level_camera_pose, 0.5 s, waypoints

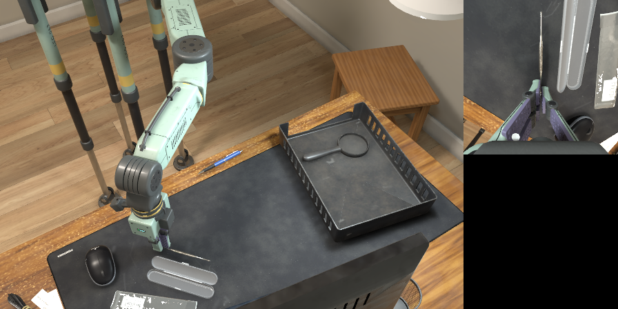R -193 937 542, 0 100 0, -31 0 -95, 1. Camera 972, -2 76 65, 100 3 0
R452734385500600500469500405001

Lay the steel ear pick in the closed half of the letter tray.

R463711389500600500469500405000
